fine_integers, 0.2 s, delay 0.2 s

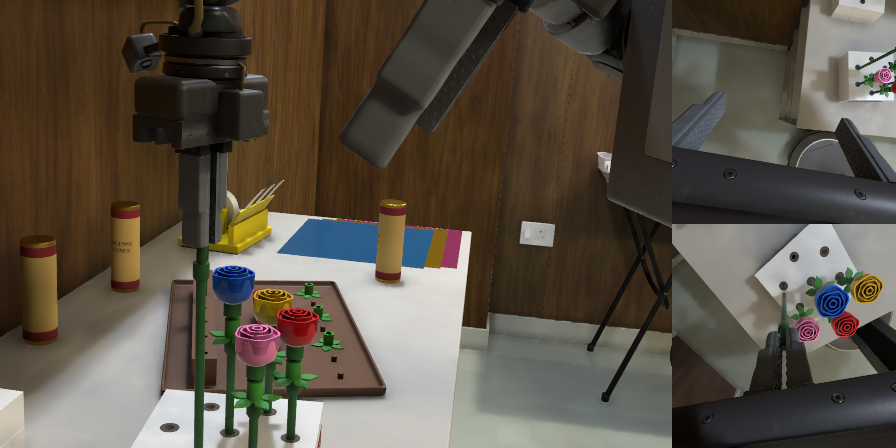R 583 10 276, 0 0 -100, -65 -76 0, 6. L 509 312 409, 45 -22 -87, -45 -89 0, 110. Base. Camera 617 683 451, -20 -95 -24, -98 19 6
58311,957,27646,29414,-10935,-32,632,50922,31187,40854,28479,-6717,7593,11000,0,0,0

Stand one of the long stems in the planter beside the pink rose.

58980,218,27374,29415,-10931,-22,42,50913,31192,40854,28480,-6716,7593,11000,1,0,-4
